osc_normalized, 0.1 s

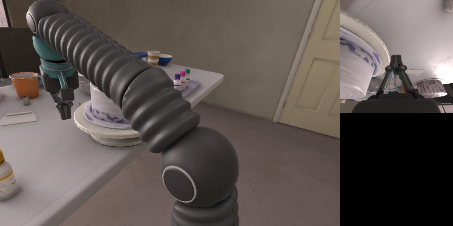R 339 -421 119, 6 -23 -97, 95 31 -2, 0. Camera 232 111 375, -30 -85 -44, -95 29 8

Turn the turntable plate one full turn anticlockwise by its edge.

[0.053, -0.106, -0.072, -0.042, 0.045, -0.099, 0.99]
